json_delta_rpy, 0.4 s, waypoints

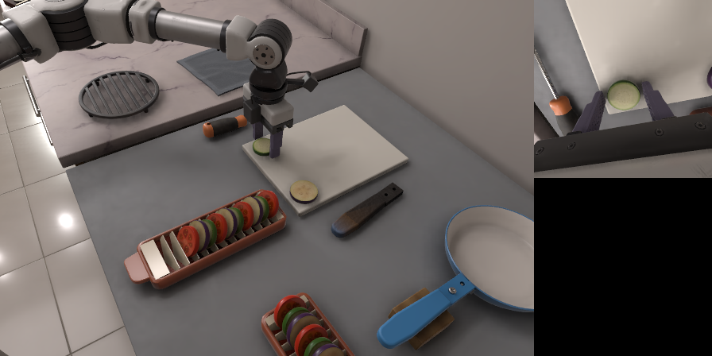R 762 -333 30, 1 0 -100, -37 -93 -1, 56. Base. Camera 258 -687 593, 55 38 -74, 60 -80 3

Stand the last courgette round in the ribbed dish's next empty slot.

{"arm": {"position": {"x": 0.1, "y": 0.3, "z": -0.4}, "rotation": {"roll": 0.0, "pitch": -0.1, "yaw": 0.0}, "grip": 0.40}, "base": {"forward": 0.1, "left": 0.0, "turn_left": 0.0}}
